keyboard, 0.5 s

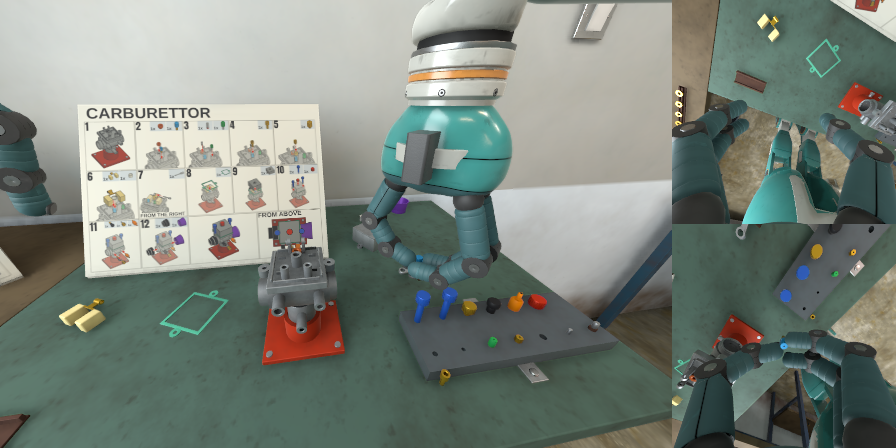R 79 148 176, 1 100 0, 76 0 -65, 0, tips 0 -9 130, 12 9 131, -12 6 129. L -272 62 133, 0 100 1, 88 0 48, 80, tips 0 49 146, 12 -48 146, -12 -48 146. Base. Head -9 29. Camera 282, 0 48 88, 100 0 0

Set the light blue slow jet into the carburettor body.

R> a30 r7 w3 q43
